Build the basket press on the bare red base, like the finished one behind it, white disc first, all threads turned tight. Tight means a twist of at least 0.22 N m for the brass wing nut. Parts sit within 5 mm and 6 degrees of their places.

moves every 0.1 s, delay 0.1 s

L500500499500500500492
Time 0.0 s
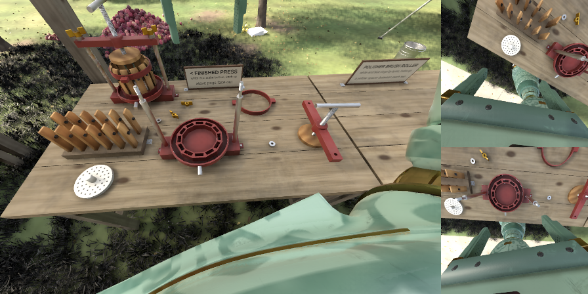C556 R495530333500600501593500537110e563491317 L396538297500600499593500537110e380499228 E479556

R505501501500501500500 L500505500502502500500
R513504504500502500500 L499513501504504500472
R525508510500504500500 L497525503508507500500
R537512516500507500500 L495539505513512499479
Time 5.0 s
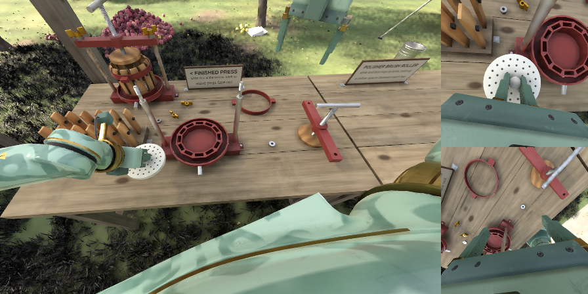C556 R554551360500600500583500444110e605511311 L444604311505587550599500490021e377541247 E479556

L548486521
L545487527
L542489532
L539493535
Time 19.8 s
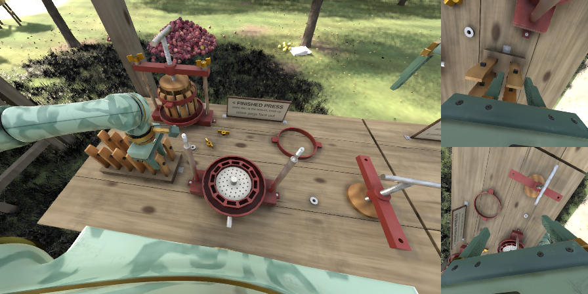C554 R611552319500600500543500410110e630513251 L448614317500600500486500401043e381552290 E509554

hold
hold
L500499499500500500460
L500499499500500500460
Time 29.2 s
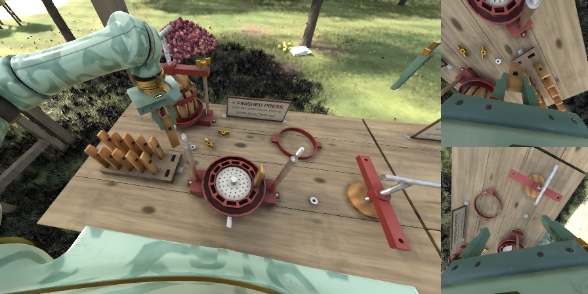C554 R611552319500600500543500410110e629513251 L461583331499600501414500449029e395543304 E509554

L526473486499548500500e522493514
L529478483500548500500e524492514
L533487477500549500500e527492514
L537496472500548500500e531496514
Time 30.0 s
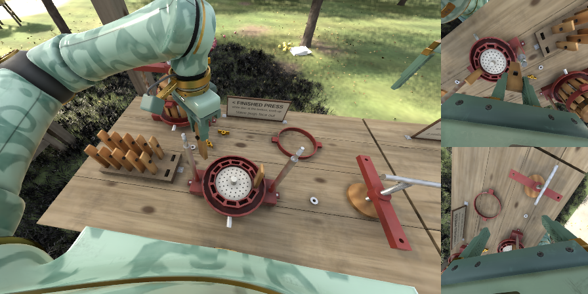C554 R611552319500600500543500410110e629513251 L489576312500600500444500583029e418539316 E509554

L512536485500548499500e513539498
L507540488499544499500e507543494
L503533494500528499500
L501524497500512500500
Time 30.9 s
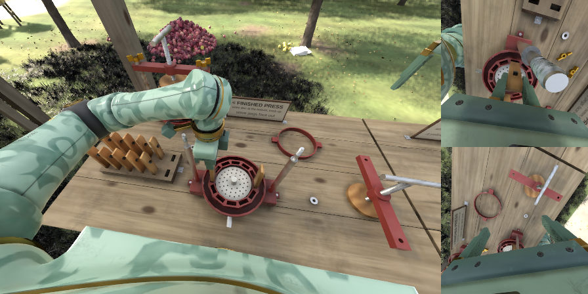C554 R611552319500600500543500410110e629513251 L494597306500600500514500599029e425562314 E509554

hold
Le498494502
Le495483504
Le493473506
L499499500e494471505
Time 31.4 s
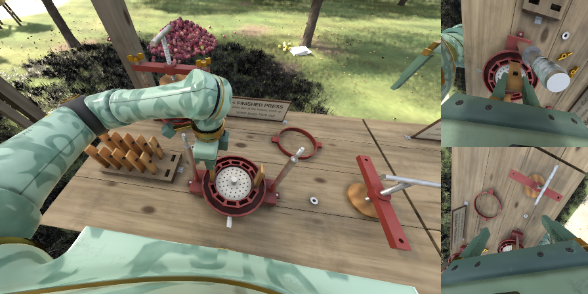C554 R611552319500600500543500410110e629513251 L494597306500600500514500599029e424558314 E509554

Le495470504
Le496467504
Le498476502
L500499500
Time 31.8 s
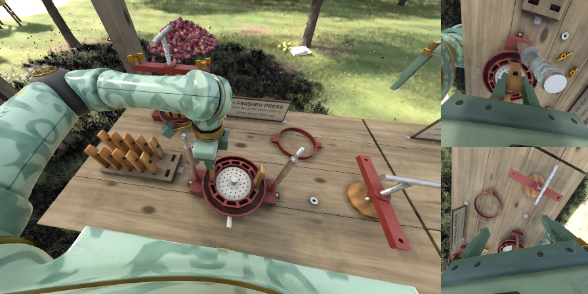C554 R611552319500600500543500410110e629513251 L494597306500600500514500599029e422544317 E509554

hold
hold
hold
L499501500
L499504500
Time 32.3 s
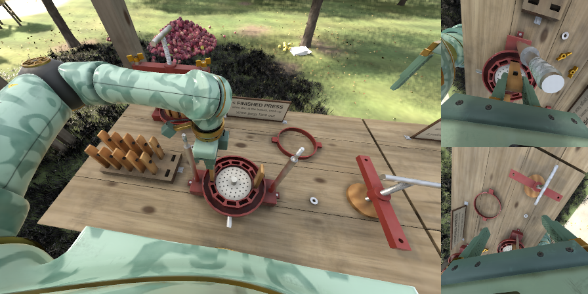C554 R611552319500600500543500410110e629513251 L494597306500600499514501599029e422542317 E509554

L499507500
L499509500
L499511499
L500511499
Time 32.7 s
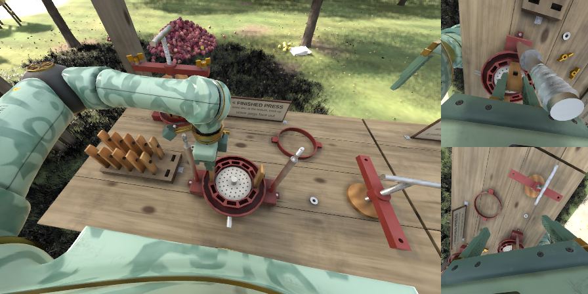C554 R611552319500600500543500410110e629513251 L493600306500600499514501599029e422545316 E509554

L500510500
L500509500
hold
hold
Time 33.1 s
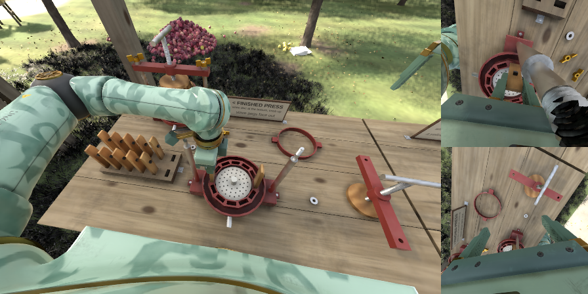C554 R611552319500600500543500410110e629513251 L493605306500600499514501599029e422549316 E509554

hold
L500500499500500500513
hold
hold
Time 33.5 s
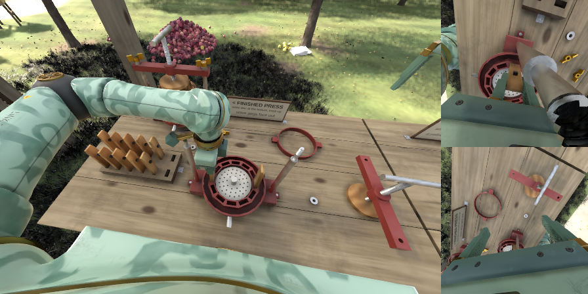C554 R611552319500600500543500410110e629513251 L493605306500600500514500599041e422549316 E509554

hold
L499495500
L499486500
L500473500
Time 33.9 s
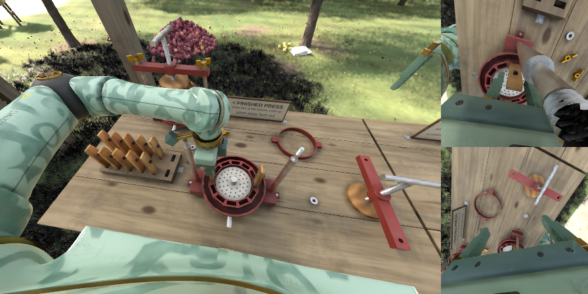C554 R611552319500600500543500410110e629513251 L493603306500600499514501599042e422548316 E509554

L500459500500499500500
L498450503500496500496
L495449508500492500500
L490459519500483500500
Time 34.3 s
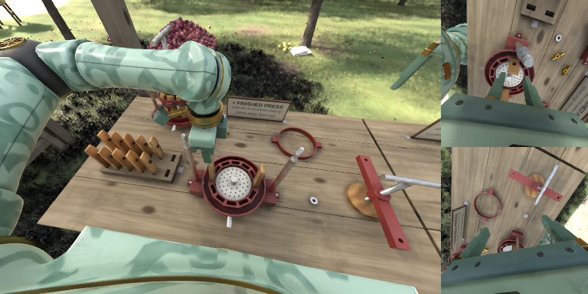C554 R611552319500600500543500410110e629513251 L493588307500600500511500599038e421535317 E509554

L485477532500471500500
L476495538500462500495
L468510535500459500500
L460517524500461500500
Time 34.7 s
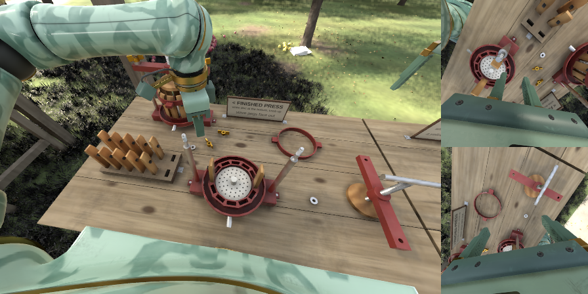C554 R611552319500600500543500410110e629513251 L486577320500600500470500596033e414525313 E509554

L453518510500465500500
L450518499501469500497
L450517492501473501500
L451517489500474501500
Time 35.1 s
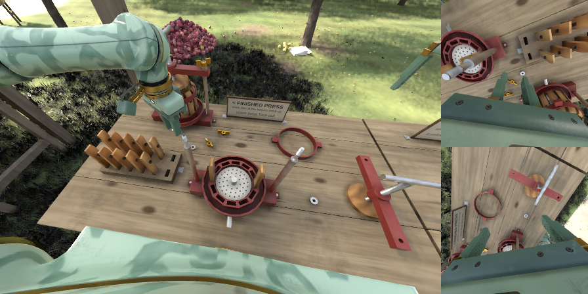C554 R611552319500600500543500410110e630513251 L463585325501600500421500562030e396528305 E509554

L452519488500475500500
L454523489500476500500
L458528490500477500500
L469528492499482500497
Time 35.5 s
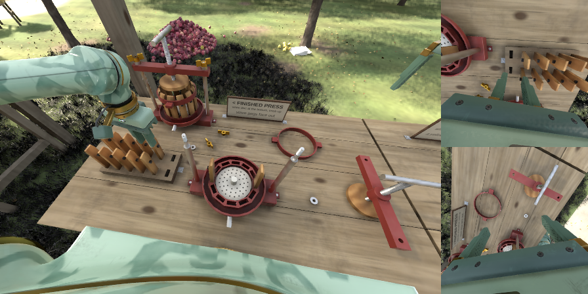C554 R611552319500600500543500410110e630513251 L442595320501600501404501527030e379534289 E509554

L484524495499491501497
L494516498500497501500
hold
hold
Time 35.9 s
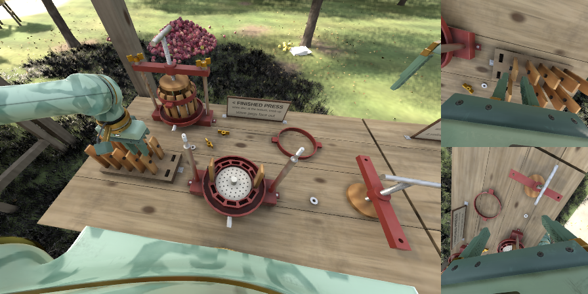C554 R611552319500600500543500410110e629513251 L435604318500600500401500514027e374538282 E509554

hold
hold
hold
L500506500500499500500
L500513500
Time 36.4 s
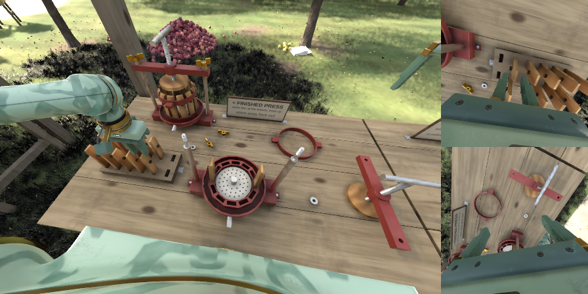C554 R611552319500600500543500410110e629513251 L436604318500600500401500514027e374538282 E509554

L500519500
L500521500
L500519500
L500514499500500500473
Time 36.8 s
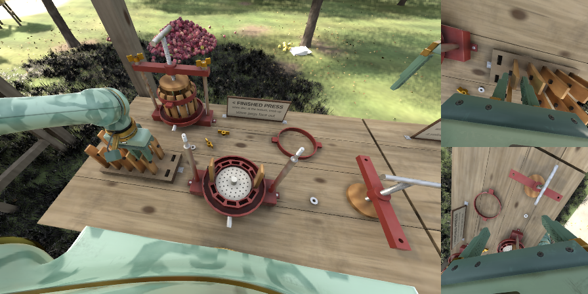C554 R611552319500600500543500410110e629513251 L436613318500600500401500513027e375541283 E509554

L500507499
hold
hold
L500501500
L500493500e499494500
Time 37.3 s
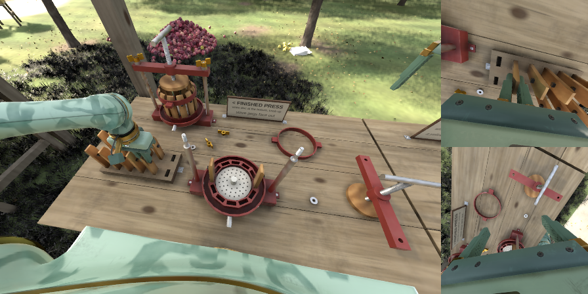C554 R611552319500600500543500410110e629513251 L436615318500600500401500514011e375542283 E509554

L500483500
L503472499
L508465499
L523464501500499501500
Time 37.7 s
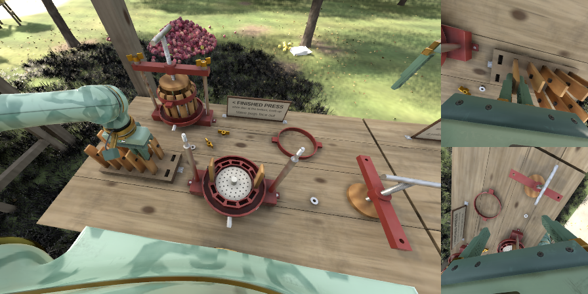C554 R611552319500600500543500410110e629513251 L436608318500600500401500514011e375539283 E509554

L539468503
L547473504500498500500
L551476503500496500500
L552480502500492500500e541479534
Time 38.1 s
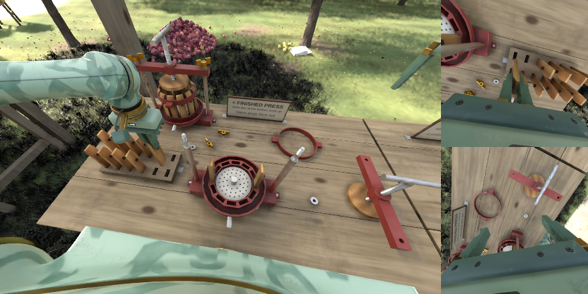C554 R611552319500600500543500410110e629513251 L451594320499600500401499511011e384532294 E509554

L553482501500488499500e546477530
L553485500500484499500
L554487499500481499500
L555490497500481499500
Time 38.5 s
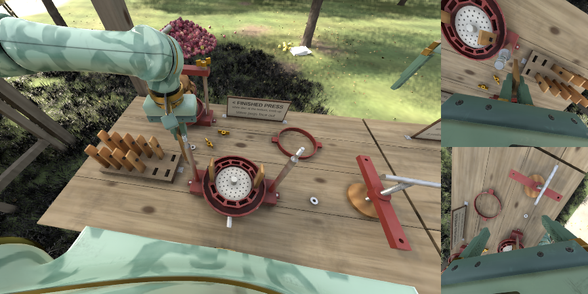C554 R611552319500600500543500410110e629513251 L475586321499600500400499494011e404522308 E509554

L555494495501483499500
L555498492501486499500
L554501490500490499500
L553504488500494499500
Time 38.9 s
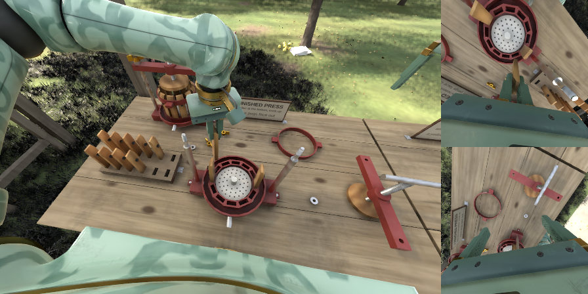C554 R611552319500600500543500410110e629513251 L499583318499600500405499468011e428516315 E509554

L552509487
L549516487500499499500
L543523488500499499500
L526524493
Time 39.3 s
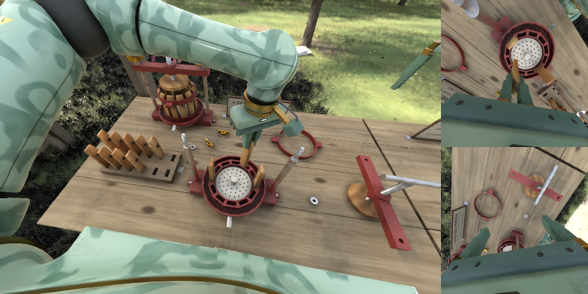C554 R611552319500600500543500410110e629513251 L522587313499600499407499463011e452518316 E509554

L509521498
L500513500
hold
hold
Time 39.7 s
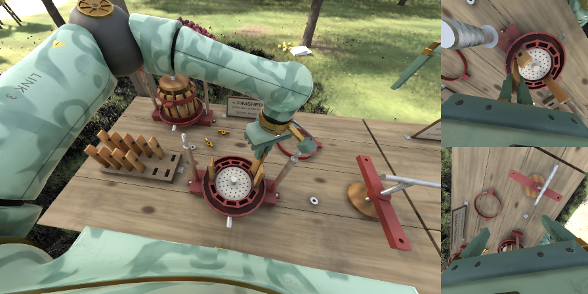C554 R611552319500600500543500410110e629513251 L530596311500600499407500463011e460524315 E509554

hold
L499501499500500499500
L499504499
L499507499500500499500e500500500
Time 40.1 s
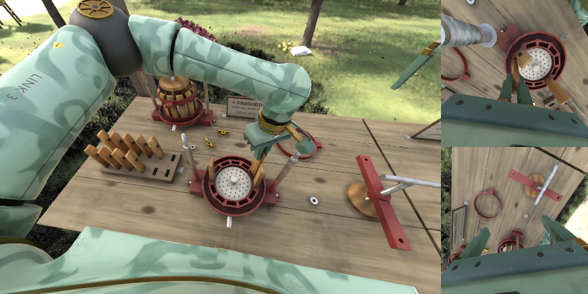C554 R611552319500600500543500410110e629513251 L529596311500600499407500462011e459524316 E509554

L500509499e501502500
L500510499
L500511500
L500511500
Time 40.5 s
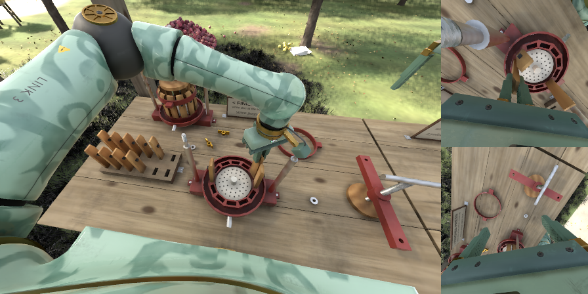C554 R611552319500600500543500410110e629513251 L529601311501600499407501463011e459526316 E509554

L500509500
L500505500
hold
hold
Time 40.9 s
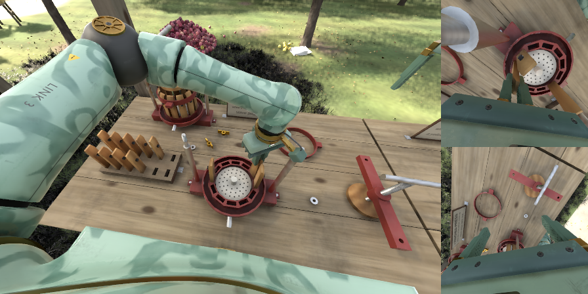C554 R611552319500600500543500410110e629513251 L529604311501600499407501463011e460529316 E509554

hold
L499499500500499500515
hold
hold
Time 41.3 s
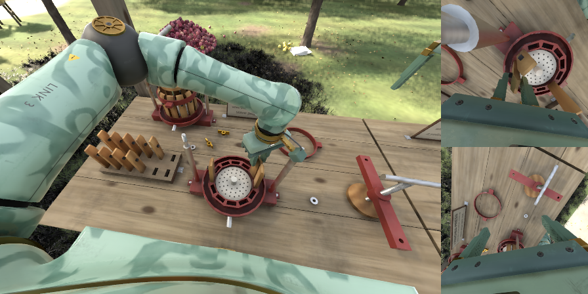C554 R611552319500600500543500410110e629513251 L529604311501600499408501462026e459528316 E509554

hold
L500495499
L500487499
L497475500
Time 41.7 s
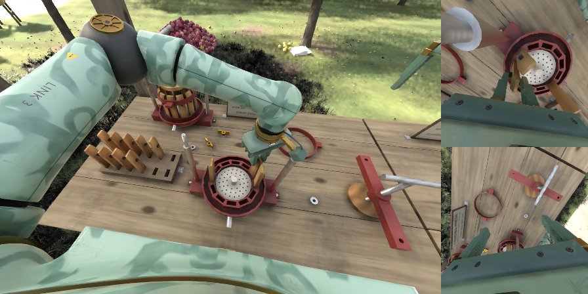C554 R611552319500600500543500410110e629513251 L529604311501600499408501462026e459528316 E509554

L491463501
L479462505500501500500
L464473510
L454484513500501500500
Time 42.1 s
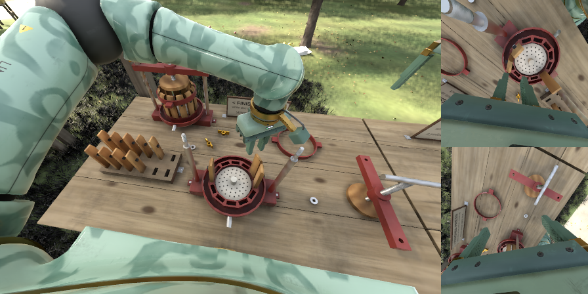C554 R611552319500600500543500410110e629513251 L522588313502600500407501462026e453519316 E509554

L449492514
L448497514500501500500
L448499514500502501500
L448501514500503501500
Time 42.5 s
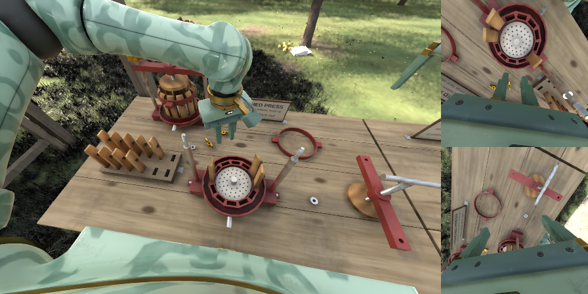C554 R611552319500600500543500410110e629513251 L503585318502600500407502463026e431517316 E509554

L448503514499503501500
L447505514499504501500
L448506513500506501500
L449507513500509501500
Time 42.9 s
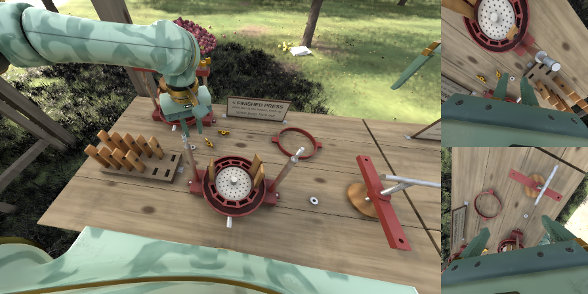C554 R611552319500600500543500410110e629513251 L478586325502600500405502469026e409521310 E509554

L449510513500511501500e461512478
L449512513501512501503
L450514512501514501500
L453518512500517501500
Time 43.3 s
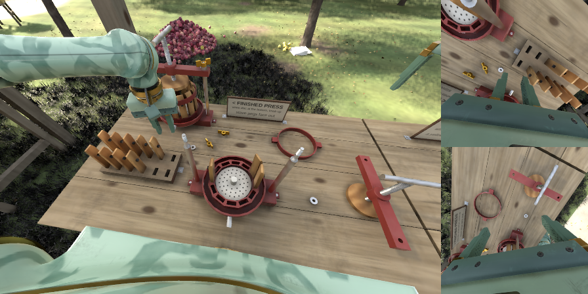C554 R611553319500600500543500410110e630513251 L455591331501600500401501486029e391528301 E509554

L456523512500519501500
L467524509501517501500
L483521504501510501500
L494515501
